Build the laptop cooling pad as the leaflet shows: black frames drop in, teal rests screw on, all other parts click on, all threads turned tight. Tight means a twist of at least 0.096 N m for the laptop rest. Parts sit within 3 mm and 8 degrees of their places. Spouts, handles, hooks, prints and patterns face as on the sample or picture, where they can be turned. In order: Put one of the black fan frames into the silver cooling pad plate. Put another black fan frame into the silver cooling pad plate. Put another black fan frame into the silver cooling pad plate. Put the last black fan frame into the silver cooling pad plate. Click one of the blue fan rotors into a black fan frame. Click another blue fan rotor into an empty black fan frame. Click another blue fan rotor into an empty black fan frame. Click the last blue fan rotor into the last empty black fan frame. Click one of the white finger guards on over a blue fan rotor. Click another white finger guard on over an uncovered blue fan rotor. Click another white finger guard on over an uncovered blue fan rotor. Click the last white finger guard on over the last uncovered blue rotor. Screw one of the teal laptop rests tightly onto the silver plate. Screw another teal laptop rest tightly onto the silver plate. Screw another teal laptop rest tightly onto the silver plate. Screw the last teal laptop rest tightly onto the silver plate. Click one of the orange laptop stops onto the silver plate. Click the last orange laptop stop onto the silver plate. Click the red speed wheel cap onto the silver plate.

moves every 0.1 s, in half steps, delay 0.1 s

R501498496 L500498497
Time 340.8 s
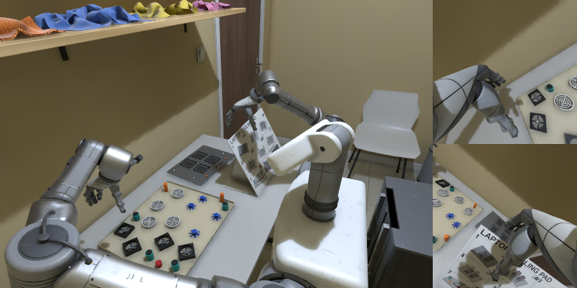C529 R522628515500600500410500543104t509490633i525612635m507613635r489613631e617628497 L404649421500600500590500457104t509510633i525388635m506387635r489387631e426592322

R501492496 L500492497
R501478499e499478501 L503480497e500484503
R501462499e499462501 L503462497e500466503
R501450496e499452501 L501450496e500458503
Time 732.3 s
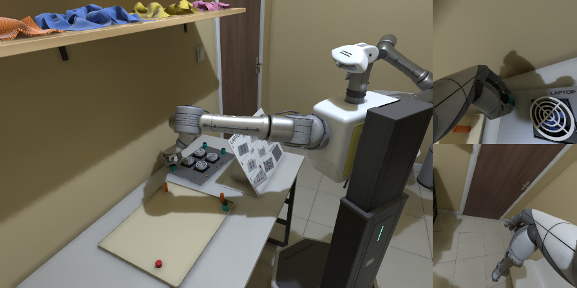C529 R697614623500600500455500589104t509490633i525612635m507613635r489613631e762615552 L435695542500600499598500482019t516468634i526432635m506432635r489456564e471597466

L502500498502584498500t501484495r500499497
L502498498502572498500t501484495
L500498500502558498500t501484495r500499499
L498498500504538500500t501485496i498509497r500499499
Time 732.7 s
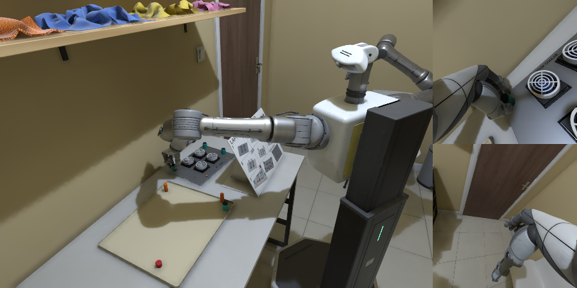C529 R697614623500600500455500589104t509490633i525612635m507613635r489613631e762615552 L435695542500600499569499428019t516467634i526432635m506432635r489455561e471596455

Lt501484495
L500498500502502498500t501484495
Lt501483495
Lt501483495i499508498
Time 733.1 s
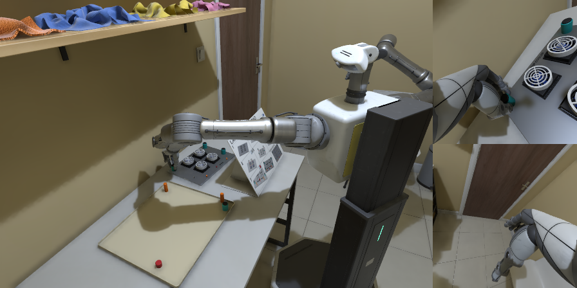C529 R697614623500600500455500589104t509490633i525612635m507613635r489613631e762615552 L435695542500600500556500417019t516468634i526433635m506433635r489454560e471598452

Lt501485496i499507498m500506498
Lt500493498i499503499m500503499
Lt500501500i499500500m500500499
Li500499500m500499500
hold
L502498498500484500500t500500499i500499500m500499500
L502498498500462500500t500501500i500498500m500498500e500472532
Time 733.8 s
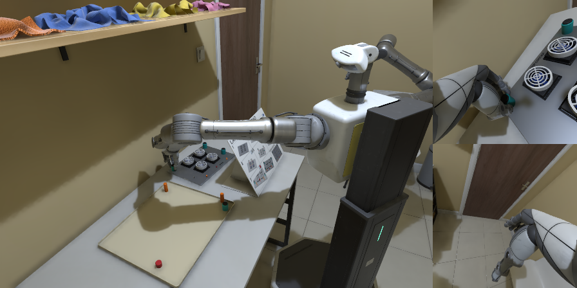C529 R697614623500600500455500589104t509490633i525612635m507613635r489613631e762615552 L435695543500600500556500417023t515470634i526432635m506432635r489454560e471598452

L502498498498446500500t499504500i500495500m500495500
L502498498498426500500m500495500e498502532
L500498500498410502500t500502500r500501501
L498496500498404502500i500498500r500502505
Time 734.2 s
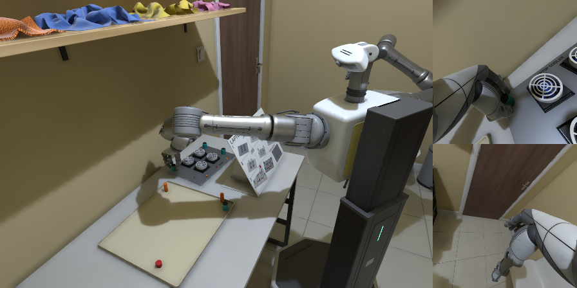C529 R697614623500600500455500589104t509490633i525612635m507613635r489613631e762615551 L435695542501600500584499445030t515473634i526427635m506427635r489454560e471595458

L500496502498404502500r500501507
L502498498498404502500r500500507
L502498498498404502500r500501506
L502498498496404500500r500502505
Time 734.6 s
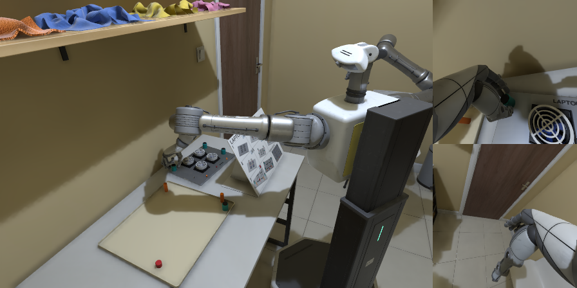C529 R697614623500600500455500589104t509490633i525612635m507613635r489613631e762615551 L435695543500600501599499514032t515473634i526425635m506425635r489455566e471599471

L504500498496410500500
L504500500498424500500
L502500498498444500500
L502500498498470500500
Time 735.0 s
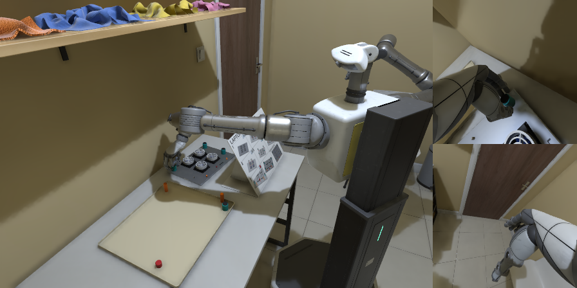C529 R697614623500600500455500589104t509490633i525612635m507613635r489613631e762615551 L435695543500600500570500572032t515473634i526425635m506425635r489457571e473606486

L502498498
hold
hold
Lt500499500i500503500m500502500
L502500500t501495500i500505500m500504500
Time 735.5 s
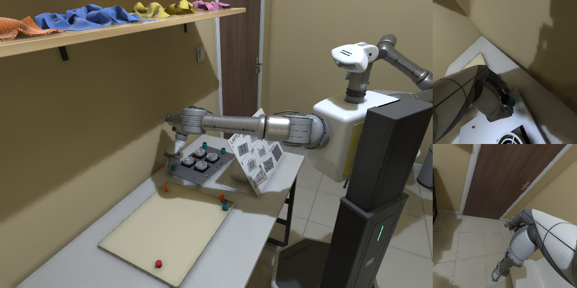C529 R697614623500600500455500589104t509490633i525612635m507613635r489613631e762615551 L435695543500600499559501580032t515473634i526425635m506425635r489457571e474608489

Lt501492500i500505500m500504500
L502498498t500497500i500505500m500504500
Lt500497500i500505500m500504500
Lt500503500i500501500m500504500
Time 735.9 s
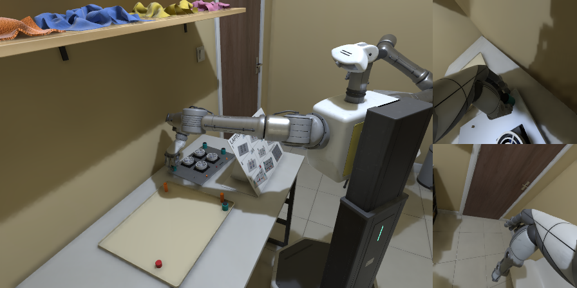C529 R697614623500600500455500589104t509490633i525612635m507613635r489613631e762615551 L435695543500600499560501580023t515469634i526430636m506430635r489457571e474608489

L502498498502506500500t500497499i499502499m500501499
L502498498502518500500t501490497i499505498m500503498r500499498
L500498500500538500500t501485496i499508497m500505497r500500497
L500498498500556500500t501489497i499507498m500504498r500500497
